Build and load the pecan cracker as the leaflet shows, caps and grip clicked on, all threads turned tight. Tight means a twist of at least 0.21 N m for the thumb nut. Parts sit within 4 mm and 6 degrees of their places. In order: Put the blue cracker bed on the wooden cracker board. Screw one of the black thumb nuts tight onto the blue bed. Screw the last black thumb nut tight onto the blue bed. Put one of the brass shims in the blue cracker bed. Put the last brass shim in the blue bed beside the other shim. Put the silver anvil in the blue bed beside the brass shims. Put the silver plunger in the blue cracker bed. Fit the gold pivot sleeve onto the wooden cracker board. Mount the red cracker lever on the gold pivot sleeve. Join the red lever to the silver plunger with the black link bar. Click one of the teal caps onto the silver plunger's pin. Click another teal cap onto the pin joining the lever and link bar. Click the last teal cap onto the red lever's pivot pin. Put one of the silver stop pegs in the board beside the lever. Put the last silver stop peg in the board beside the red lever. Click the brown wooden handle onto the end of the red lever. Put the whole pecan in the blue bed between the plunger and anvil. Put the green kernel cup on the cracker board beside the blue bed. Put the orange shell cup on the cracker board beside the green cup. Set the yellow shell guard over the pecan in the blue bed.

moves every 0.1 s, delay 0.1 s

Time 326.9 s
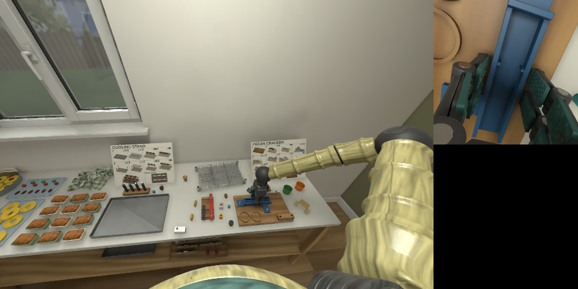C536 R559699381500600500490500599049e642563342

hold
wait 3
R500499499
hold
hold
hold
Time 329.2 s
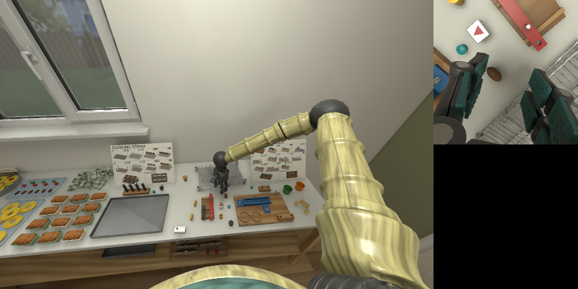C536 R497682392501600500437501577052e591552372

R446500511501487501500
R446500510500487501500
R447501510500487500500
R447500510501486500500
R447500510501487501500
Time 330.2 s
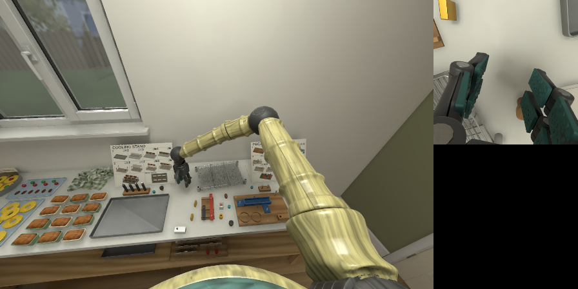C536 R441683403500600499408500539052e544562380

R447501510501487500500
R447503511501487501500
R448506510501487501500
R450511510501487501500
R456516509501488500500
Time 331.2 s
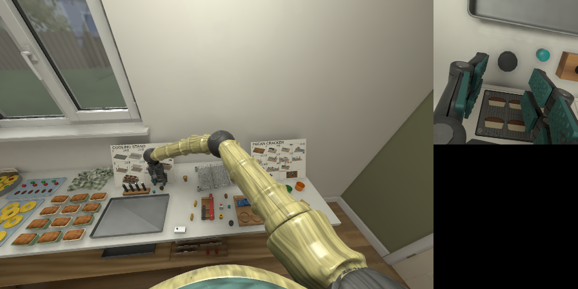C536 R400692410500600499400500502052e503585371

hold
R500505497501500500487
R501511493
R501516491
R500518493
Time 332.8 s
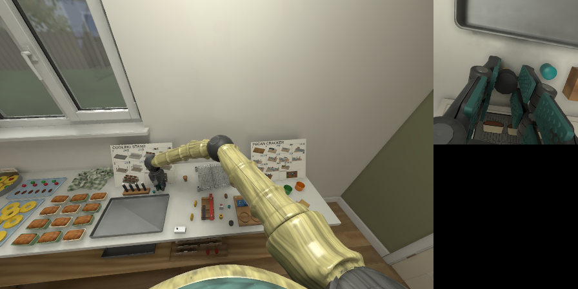C536 R400702406500600500400500502025e502590371

R501478500
R505465499500499500500
R511457496500497500500
R523457495500497500500
R535463492499497500500
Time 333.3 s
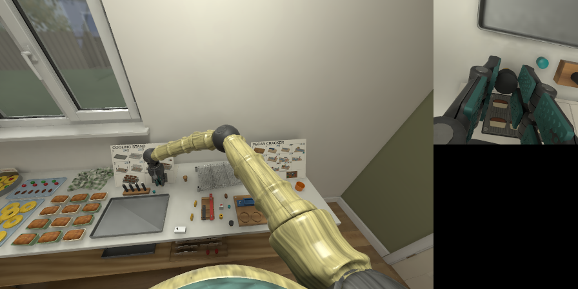C536 R404686405500600501400500499025e508579374

R544474490499497500500
R550484489499497499500
R553494488499497499500
R553498487499497499500e548482504
R553501487499496499500
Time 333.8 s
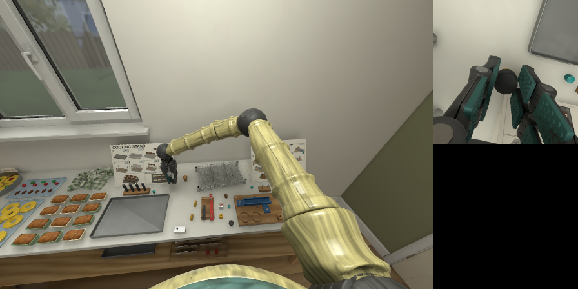C536 R432676399499600502400499493025e538562379

R554501487499496499500
R554501488499497500500
R554501488499497500500
R554501487499497499500
R553501487500497499500
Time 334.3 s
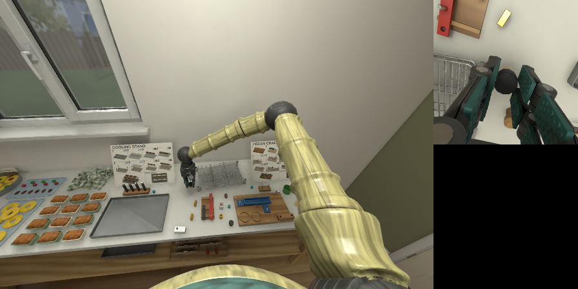C536 R459676394499600501401499488025e559557379

R553501487500497499500
R553501487499497499500
R553501488499497499500
R553501488500497500500
R553501487500497500500
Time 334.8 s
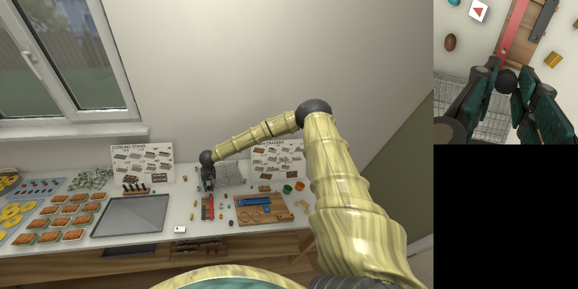C536 R491677386499600501402499481025e591553372

R553501487499497499500e550501480
R552500488499497499500
R553501487500497499500
R552501487500497499500
R552501487500497499500
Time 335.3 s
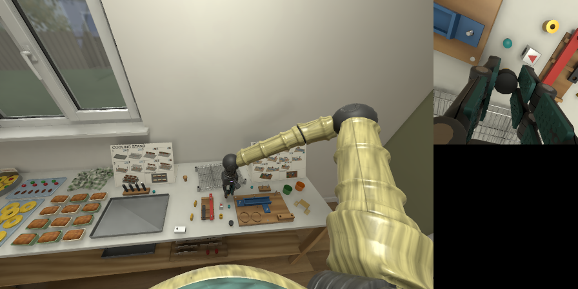C536 R520677380499600501403500476025e619553359

R552500488500497499500e550507465
R552500488499497500500
R552501488499497500500
R553502487500497499500
R552503487500497499500
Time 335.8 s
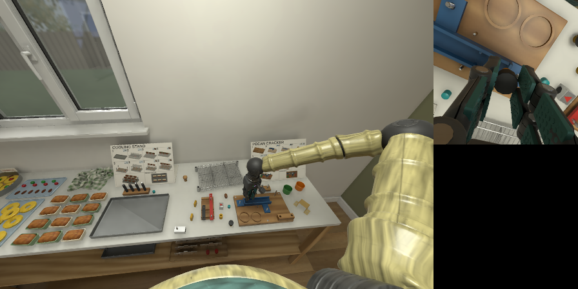C536 R549678374499600501405499470025e646558336

R551506488500497499500
R547513489500497499500
R541519490500497499500
R527520494
R513518497500499499500
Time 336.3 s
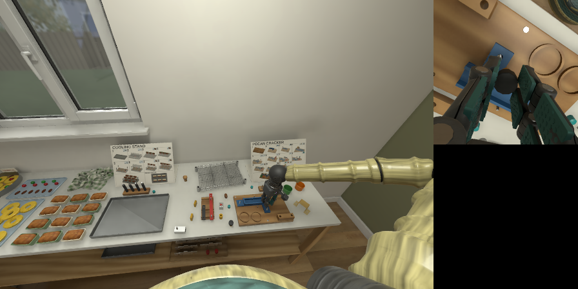C536 R572685369499600501406499465025e663569314

R504510500
hold
hold
R499499499
hold
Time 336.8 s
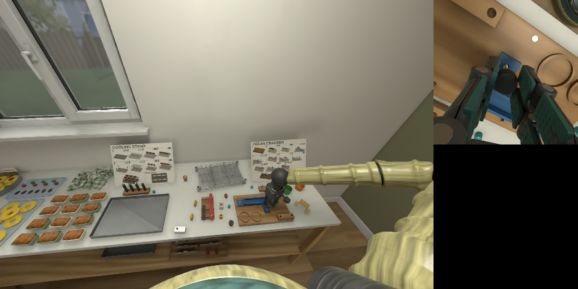C536 R573688369500600501406500465025e663569315

R499504500
R499508499500499499500
R499508499
R499507499
R499507500
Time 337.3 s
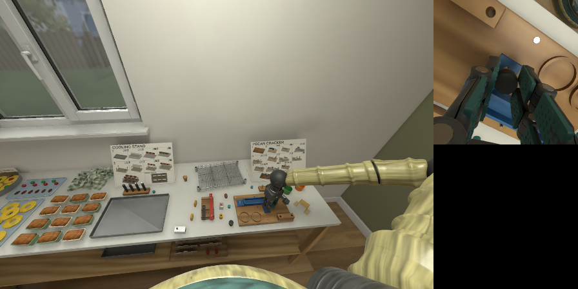C536 R573692368501600501407501464025e661568318

R500507500
R500504499
hold
hold
R499500499500514500500e502503498
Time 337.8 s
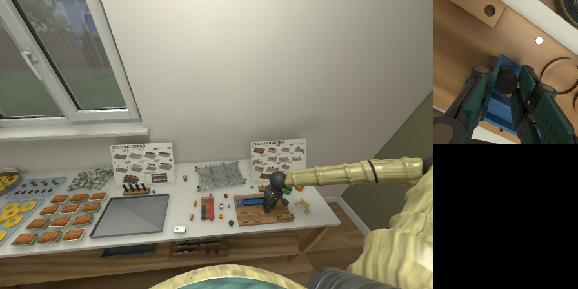C536 R573694368500600501407501464025e660568319

R499500499500528500500
R499500499500539500500
R499500499500547500500
R500500499500550500500
R500500499500550500500e502506497
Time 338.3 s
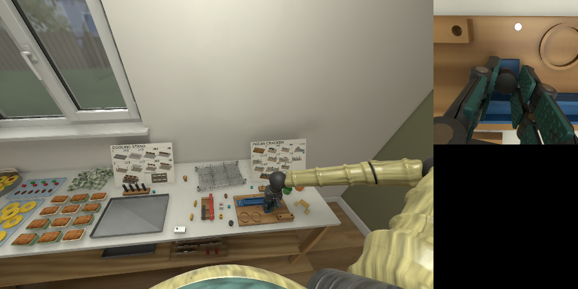C536 R573694368501600501404500527025e661569319

R499500499500550500500
R499500499500550500500
R499500499500551500500
R499500499500551500500
R500500499500550500500
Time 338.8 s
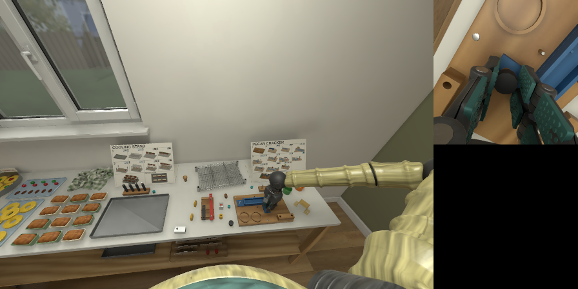C536 R573694368501600500467500594025e661571318

R500500499500549500500
R499500499500550500500e502505498
R499500499500550500500
R500500499501550500500
R500500499500550499500
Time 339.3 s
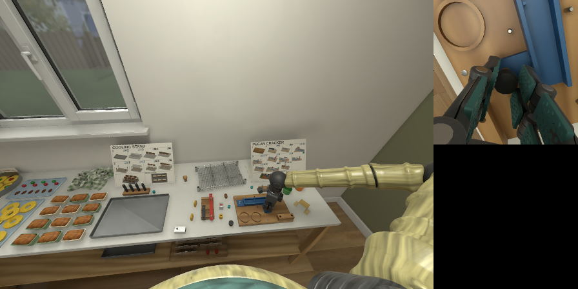C536 R573694368500600500558500582025e662573317

R500500499500550499500
R500500499500550500500
R500500499501550500500
R500500499500550499500
R500500499500550499500e501503500
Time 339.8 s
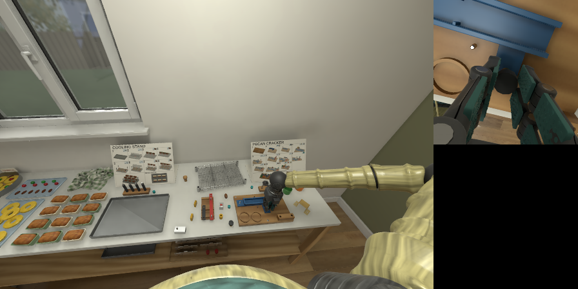C536 R573694368500600500600500491025e662574316

R500500499500549499500
R500500499500549500500
R500500499500550500500
R500500499500550499500
R500500499500550499500
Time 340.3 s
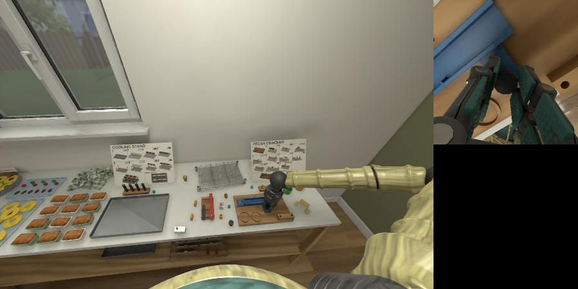C536 R573694368500600501559501419025e663574315

R500500499500550500500
R500500499500544500500
R500500499500535500500
R500500499500521500500
R500500499500508499500
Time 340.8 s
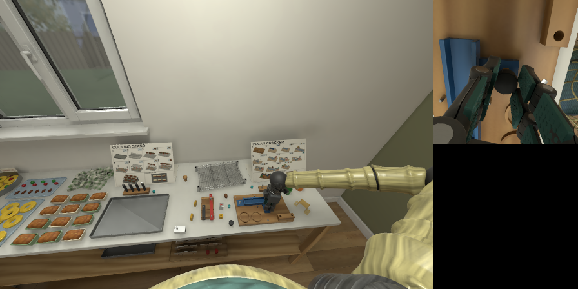C536 R573694368500600501482501402025e663575315

hold
hold
R500500499500500500516
hold
hold
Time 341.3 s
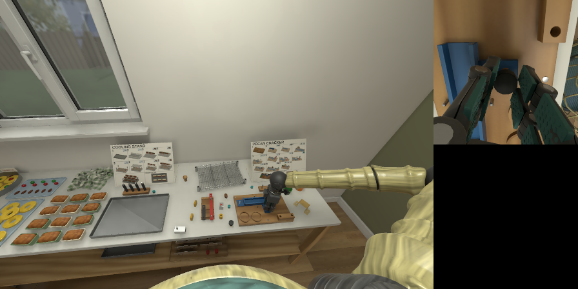C536 R573694368500600501480501402033e663575315

hold
R499499500500498500500
R500499500500488500500
R500500500500476500500
R499500500500464500500
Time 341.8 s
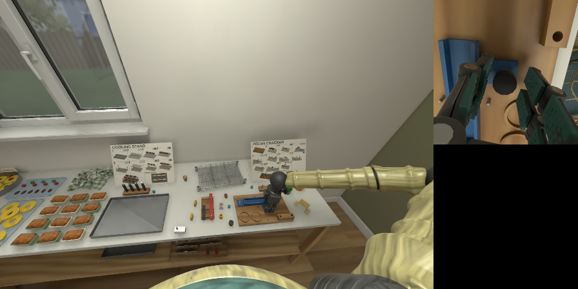C536 R573694368500600501492501400041e663575315

R499499500500454500500
R499499500500450500500
R499499500500449500500
R499499500500449500500
R500499500500450499500
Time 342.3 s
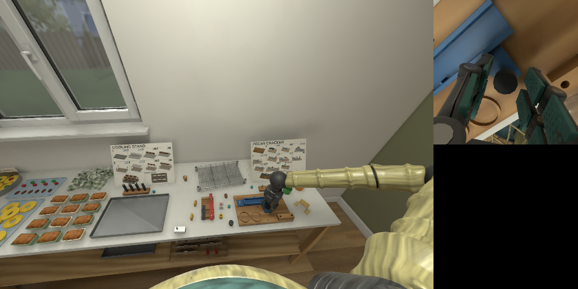C536 R573694368500600500579500439041e662573316

R500499500500450500500e502503499
R499499500500449500500
R500500499500449500500
R499499500500450500500
R499499500500450500500e500500501
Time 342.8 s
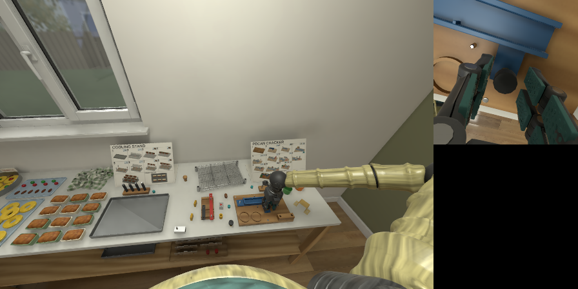C536 R573693368500600500598500521041e662573316

R499499500500449500500
R500500499500449500500
R500500499500450500500
R499499500500450500500
R499499500500450499500
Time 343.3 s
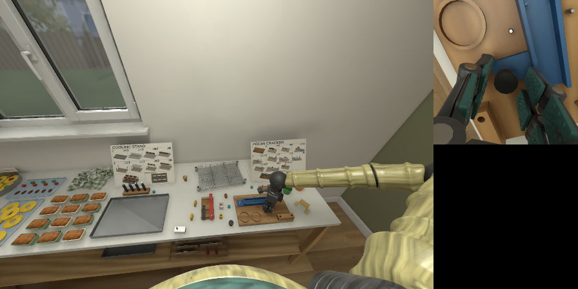C536 R573694368500600501530499595041e662572317

R499499500500449499500e499500502
R500499500499449500500
R500500499499450500500
R499500500500450500500
R499499500500449500500
